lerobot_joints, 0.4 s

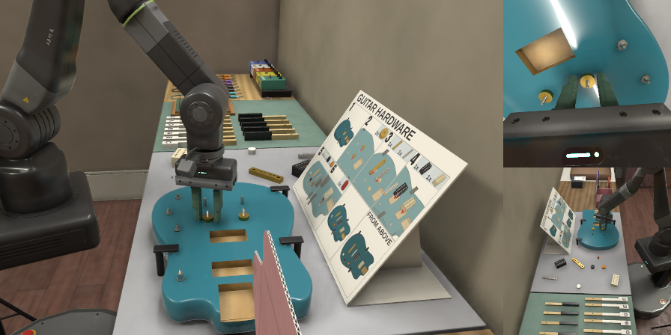R joints 32 35 103 0 41 -85, 374 -271 867, 0 0 -100, -80 60 0, 29. Torso joints 435. Camera 149 -920 1303, 40 81 -43, 90 -44 2
{"j1.pos": 31.8, "j2.pos": 35.4, "j3.pos": 103.2, "j4.pos": 0.2, "j5.pos": 41.3, "j6.pos": -85.3, "grip.pos": 26, "t1.pos": 435.2}

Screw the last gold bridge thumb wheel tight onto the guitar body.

{"j1.pos": 31.7, "j2.pos": 35.4, "j3.pos": 103.4, "j4.pos": -0.2, "j5.pos": 41.2, "j6.pos": -136.3, "grip.pos": 26, "t1.pos": 435.2}
